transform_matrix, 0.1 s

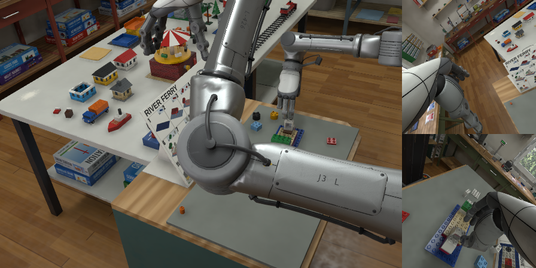R 561 -542 125, 0 0 -100, -6 100 0, 31, tips 15 27 134, 26 73 135, 7 74 135, -11 44 71. L 675 -5 599, 0 0 -100, -100 0 0, 104, tips 9 10 133, 25 -112 135, 6 -113 135, -11 -113 131. Base. Camera 293 661 957, 37 -71 -60, -90 -42 -6
right matrix: -0.998 -0.063 0.000 0.561 -0.063 0.998 -0.002 -0.542 0.000 -0.002 -1.000 0.125; gripper: 0.031; thumb: 0.015 0.027 0.134; index: 0.026 0.073 0.135; middle: 0.007 0.074 0.135; ring: -0.011 0.044 0.071
left matrix: 0.000 -1.000 -0.002 0.675 -1.000 0.000 0.002 -0.005 -0.002 0.002 -1.000 0.599; gripper: 0.104; thumb: 0.009 0.010 0.133; index: 0.025 -0.112 0.135; middle: 0.006 -0.113 0.135; ring: -0.011 -0.113 0.131
base: 0.000 0.000 0.000

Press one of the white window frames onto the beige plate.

right matrix: -0.998 -0.058 -0.001 0.561 -0.058 0.998 -0.001 -0.542 0.001 -0.001 -1.000 0.111; gripper: 0.025; thumb: 0.015 0.030 0.133; index: 0.025 0.072 0.135; middle: 0.007 0.073 0.135
